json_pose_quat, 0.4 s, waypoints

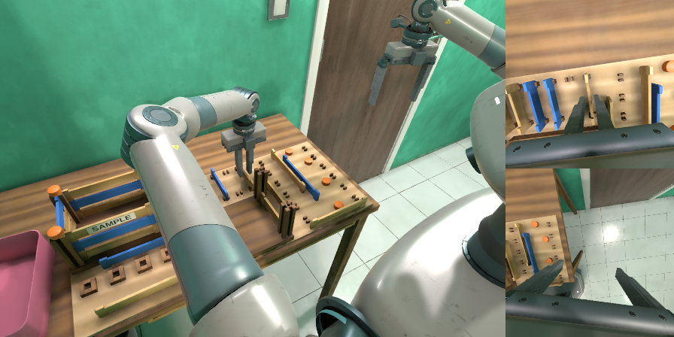R 506 -499 264, 0 0 -100, -37 -93 0, 128. L 665 -57 50, 0 0 -100, -9 -100 0, 22. Camera 61 303 713, 62 -40 -68, -54 -84 1
{"right": {"position": [0.506, -0.499, 0.264], "rotation": [0.000, -0.982, 0.186, 0.001], "gripper": 0.128}, "left": {"position": [0.665, -0.057, 0.050], "rotation": [0.002, 0.999, -0.043, 0.000], "gripper": 0.022}}

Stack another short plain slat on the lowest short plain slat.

{"left": {"position": [0.665, -0.057, 0.034], "rotation": [0.002, 0.999, -0.043, 0.001]}}
